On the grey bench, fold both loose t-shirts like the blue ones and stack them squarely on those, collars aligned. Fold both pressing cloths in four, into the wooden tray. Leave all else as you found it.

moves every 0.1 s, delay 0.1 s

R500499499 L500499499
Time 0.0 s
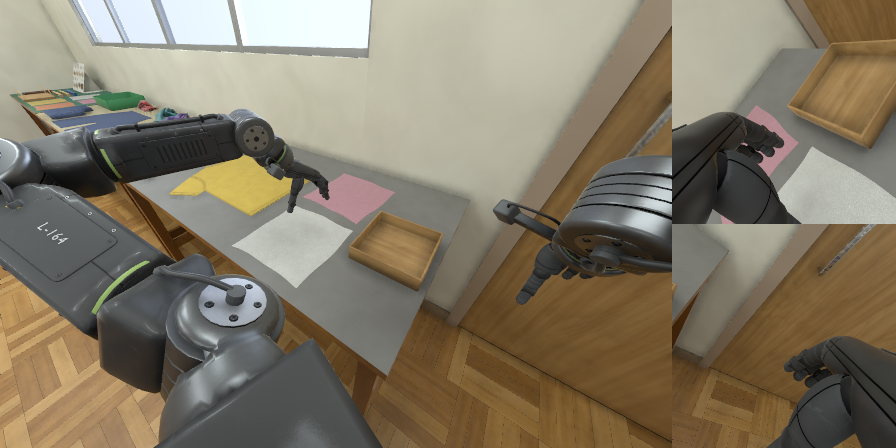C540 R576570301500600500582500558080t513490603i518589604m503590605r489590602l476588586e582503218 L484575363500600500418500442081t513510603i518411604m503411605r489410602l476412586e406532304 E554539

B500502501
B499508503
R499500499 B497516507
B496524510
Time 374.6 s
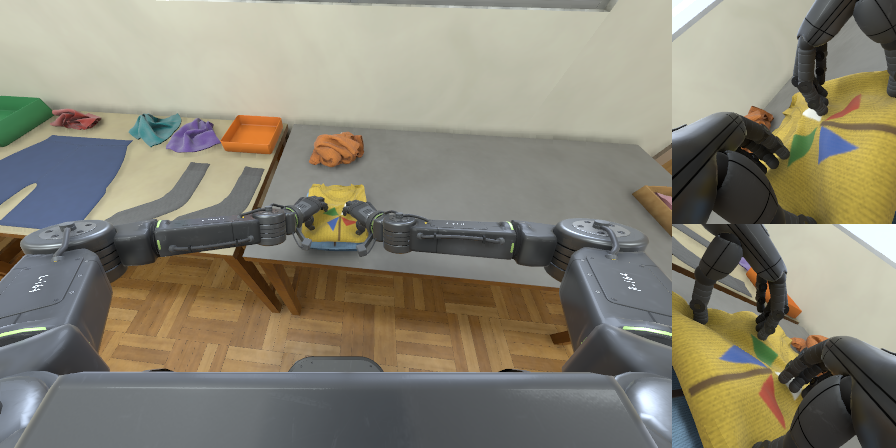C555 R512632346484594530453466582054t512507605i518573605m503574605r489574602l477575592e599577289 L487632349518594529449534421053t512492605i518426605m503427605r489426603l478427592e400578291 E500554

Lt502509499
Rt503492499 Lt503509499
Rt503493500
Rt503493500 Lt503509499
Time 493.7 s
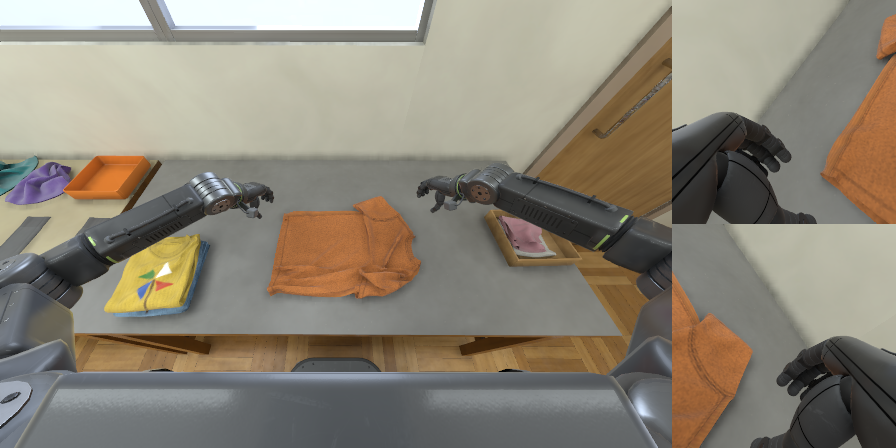C555 R569626360497600508459492591048t513509604i518570606m503570605r489570602l477572592e617565273 L447627357503600508465509407048t512491605i518431605m503430605r489430603l477428592e387577275 E500554

R500475499e499474502 L500474499e501474501
R500481499e498477502 L500481499e502477501
hold
hold
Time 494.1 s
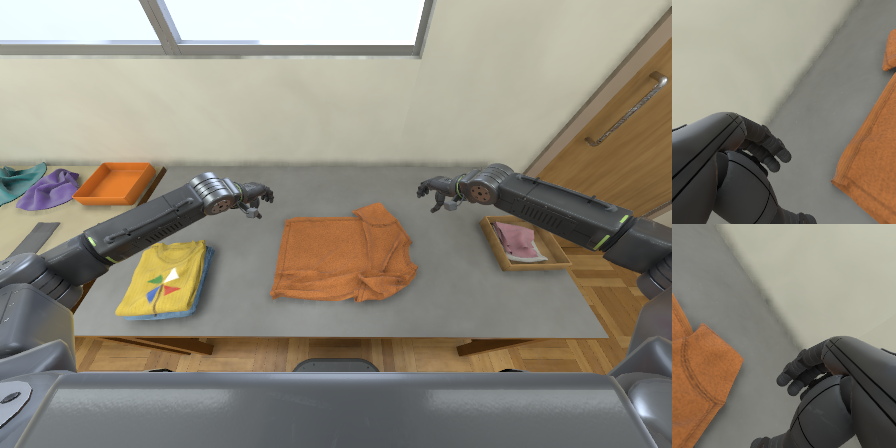C555 R569627360497600508459492591048t513509604i518570606m503570605r489570602l477572592e616566273 L447629357503600508465509407048t512491605i518431605m503430605r489430603l477428592e387578276 E500554

hold
hold
R495498493 L501499492500501500500
R490498487500501500500 L502500485
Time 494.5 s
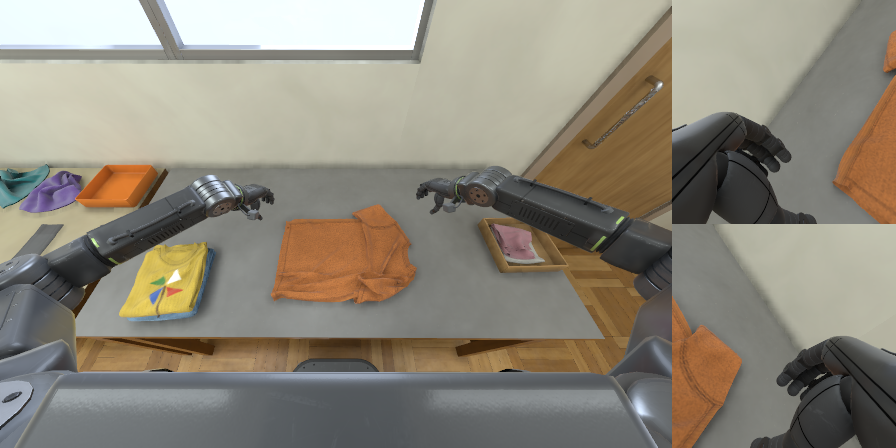C555 R569628360497600508459492591048t513509604i518570606m503570605r489570602l477572592e616567273 L447630357503600508465509407048t512491605i518431605m503430605r489430603l477428592e387579275 E500554

R485499480500502500500 L502503477500502500500
R482501476t500501500i500499500m500499500 L503504472500503500500i500501500m500501500
R479502474499502500500 L503507468500503500500
R478504472499503500500i499500500 L504508466500504500500t501500500r500501500l500501500
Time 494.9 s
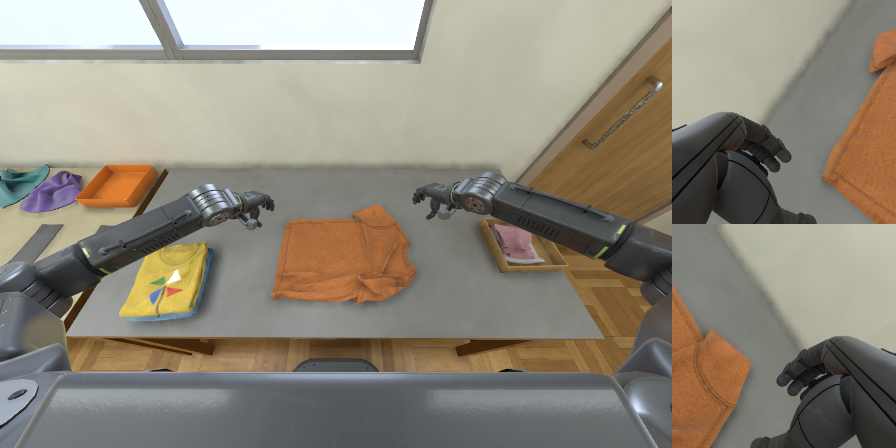C555 R563629353497600508461492592047t513509604i518569606m503569605r489570602l477572592e618567270 L448631348503600509462509408047t512491605i518431605m503431605r489430603l477428592e384579271 E500554

R476505470499503500500i500499500 L504511465499504500500
R475507468499503500500r500499500l500499500 L504513464499505500500
R474509468499503500500 L505515463499505500500t500499500
R474511468499504500500 L505518463499505500500t500500499
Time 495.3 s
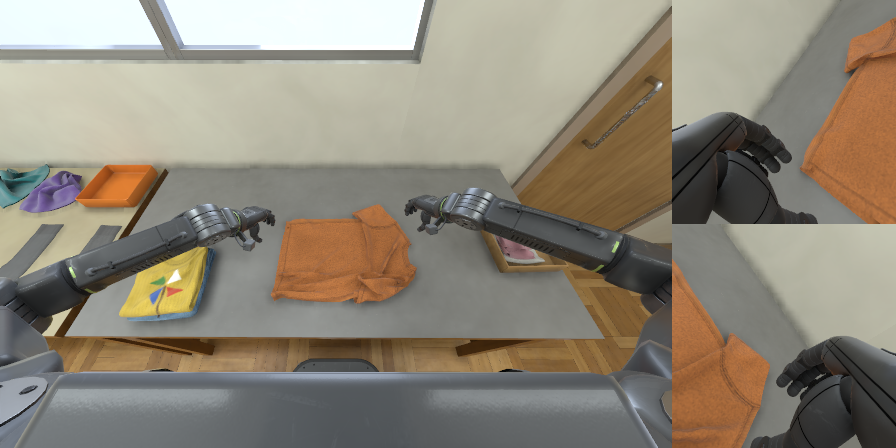C555 R556630345497600507464493593046t513510605i518569606m503569605r489570602l477571592e618569269 L449634338503600508458509409047t513491605i518431605m503431605r489431603l477429592e382579266 E500554

R474513469499504500500 L506520464499505500500t500499500
R474515469499504499500t500501500 L505522465499505500500
R474517470499504499500m500499500 L506523467499505500500
R475518471499504500500r500499500 L506524469500505500500t500499500r500501500l500501500
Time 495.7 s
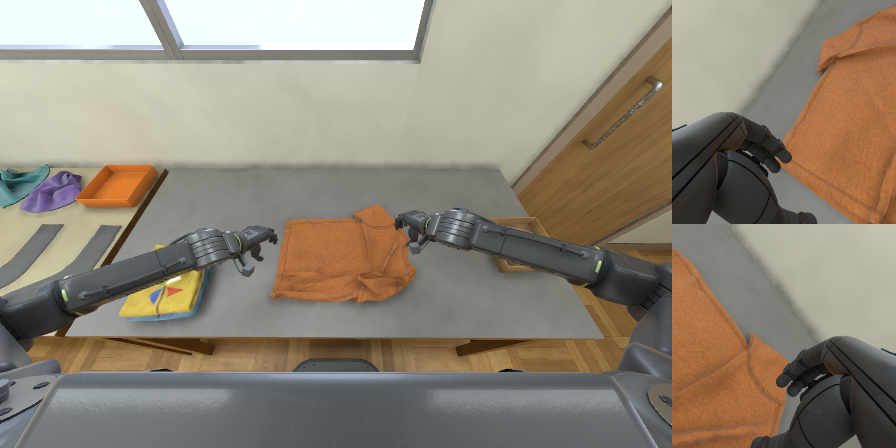C555 R547635335498600506468494595046t513510605i518568606m503569605r489569602l477571592e617574268 L451641327503600507453508412046t513490605i518431605m503431605r489431603l477429592e380579261 E500554

R476519473499504500500e489518505 L506525472500505500500i500501500m500501500
R477519475499503500500l500499500 L505525474499505500500
R479519477499503500500i500499500 L505525477499505500500
R480519478499503500500i499500500r500499500l500499500 L505525480499504500500t500499500
